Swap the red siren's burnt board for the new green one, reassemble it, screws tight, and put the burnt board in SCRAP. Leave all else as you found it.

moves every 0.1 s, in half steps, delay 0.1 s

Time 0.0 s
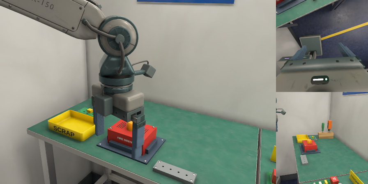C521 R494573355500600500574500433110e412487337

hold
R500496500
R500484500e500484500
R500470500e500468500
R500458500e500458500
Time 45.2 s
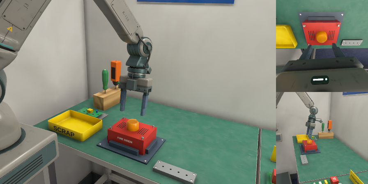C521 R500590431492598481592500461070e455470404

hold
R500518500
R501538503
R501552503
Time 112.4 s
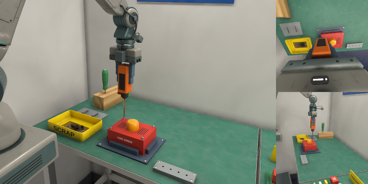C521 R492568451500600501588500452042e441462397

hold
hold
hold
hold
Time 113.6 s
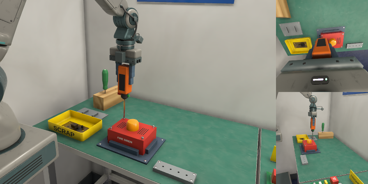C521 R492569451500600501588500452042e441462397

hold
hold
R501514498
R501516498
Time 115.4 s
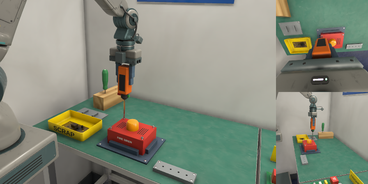C521 R492569451500600500589500454042e442462397

R497464494
R485456474498502499500
R472466451
R464478433500504500500
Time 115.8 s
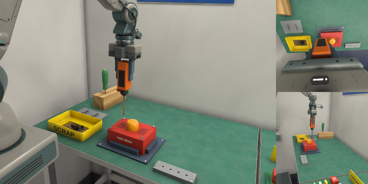C521 R491564449500600500590500456042e437460395

R460484426500506500500
R467492439500506500500
R475500457
R487510477
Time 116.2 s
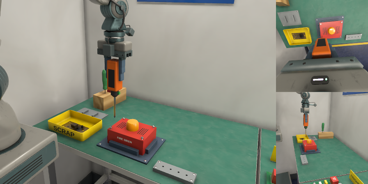C521 R484560434500600501588500453042e424455388

R496514491
R499510497
hold
hold
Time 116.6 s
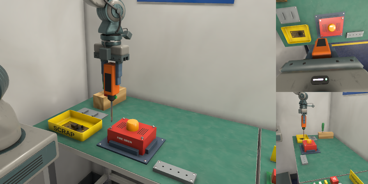C521 R482563431500600500588500452042e423455387

hold
hold
R498510499
R496522498
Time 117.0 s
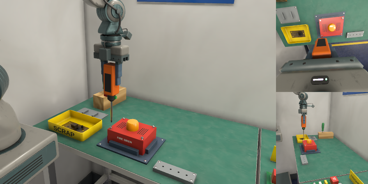C521 R482563431500600500588500452042e423455387

R497524496
R499518497
R498514499
R498512499
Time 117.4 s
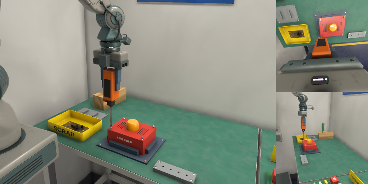C521 R481568431500600500588500452042e425456388

R500512500
hold
hold
hold
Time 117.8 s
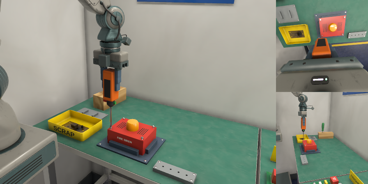C521 R481568431500600500588500452042e426456388

hold
hold
R498514499
hold
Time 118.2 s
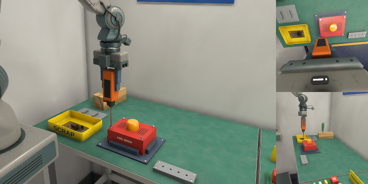C521 R481568431500600500588500452042e426456388

R500514500
hold
hold
hold
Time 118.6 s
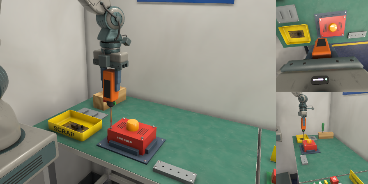C521 R481568431500600500588500452042e426456388

hold
R501514498
hold
hold
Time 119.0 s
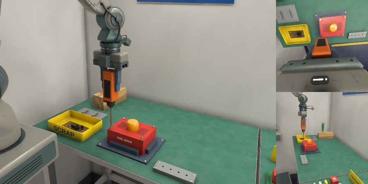C521 R481569431500600500588501452042e426456388

R498514499
hold
hold
hold
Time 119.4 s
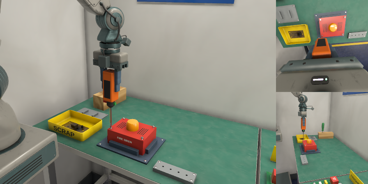C521 R481569431500600501588500452042e426456388

hold
hold
R500514500
hold
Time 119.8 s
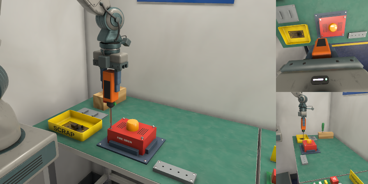C521 R481569431500600501588500452042e426456388

hold
hold
R501512498500502500500
hold
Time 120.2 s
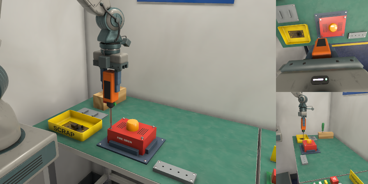C521 R481569431500600500588500453042e426456388

hold
hold
hold
hold
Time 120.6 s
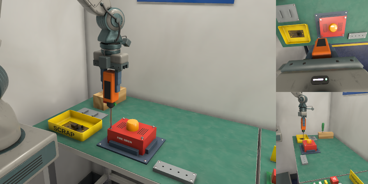C521 R481569430499600501589501454042e427456388

R499514502
hold
R500514500
hold
hold
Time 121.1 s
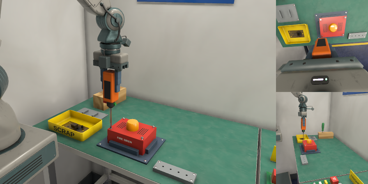C521 R481569431500600500589500454042e427456388

hold
R500508500500498500500
R500500500500494500500
R501478498500494500500
R507452495
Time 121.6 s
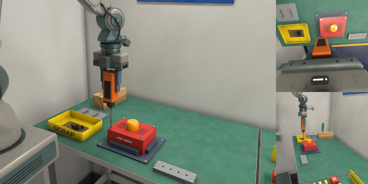C521 R481569431500600500590501456042e426456388

R530434482500502500500
R556434471500506500500
R575446463500506500500
R582464458498506499500
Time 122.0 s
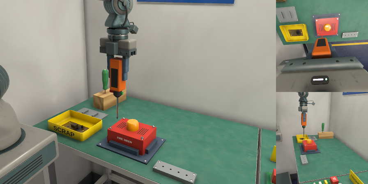C521 R490556426500600500589501454042e423455386

R583496456
R579526459500502500500e568516496
R562538470
R542534477
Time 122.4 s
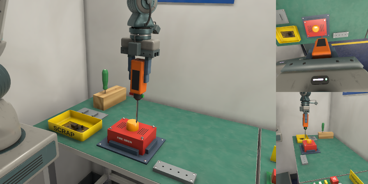C521 R507557418499600500588501452042e434457386

R519526490
R506520497
R500512500
hold
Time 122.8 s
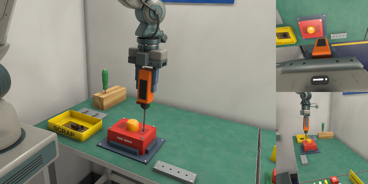C521 R511563416500600500588500452042e441460385

hold
hold
R500498500
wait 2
R497510496
R497520494
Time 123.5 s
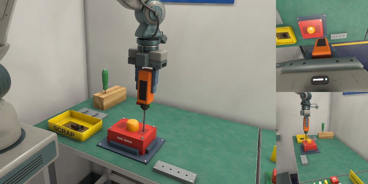C521 R511563416500600500588500452042e441460386

R498522495
R499518497
R498516499
R500514500
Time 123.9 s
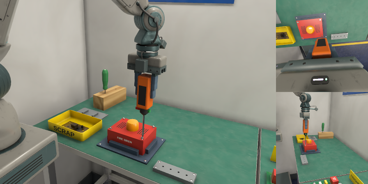C521 R511568415500600500588500452042e443460386

hold
R500512500
hold
hold
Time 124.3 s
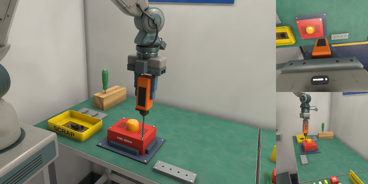C521 R510568415499600500588501452042e443461386

hold
R501514498
hold
R501514498
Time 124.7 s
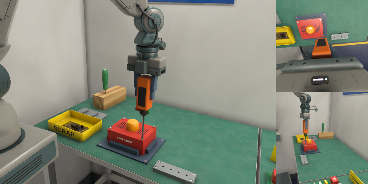C521 R510568415500600500588501452042e443461386

hold
R500514500
hold
hold
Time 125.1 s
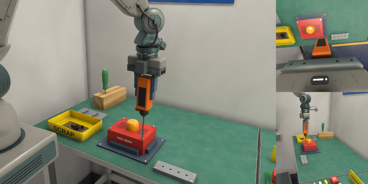C521 R510568415499600501588501452042e443461386

hold
R501514498
R501516498
hold
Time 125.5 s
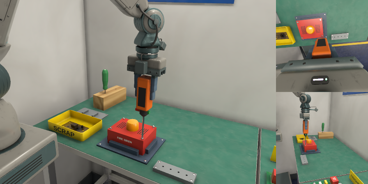C521 R510569415499600501588501452042e444461386

hold
hold
R500514500
hold
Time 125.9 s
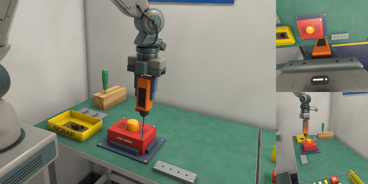C521 R510569415499600501588501452042e444461386

hold
hold
R501514498
hold
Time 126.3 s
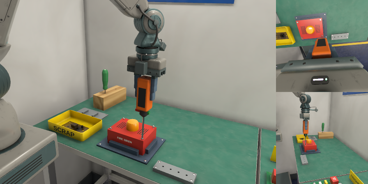C521 R510569415499600500588501452042e444461386

R500514500
hold
hold
hold
